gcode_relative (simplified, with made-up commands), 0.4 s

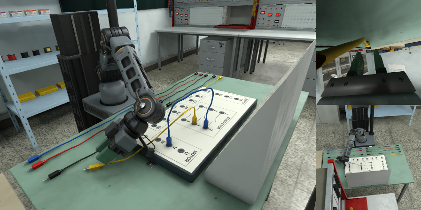R 484 -363 48, -44 -65 -62, 83 -55 0, 28. Base. Camera 906 -589 431, -59 66 -46, 76 64 -5

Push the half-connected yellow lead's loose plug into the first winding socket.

G91 G1 X-13.7 Y-19.3 Z-18.4 A-0.3 B0.4 C0.5 S27.9
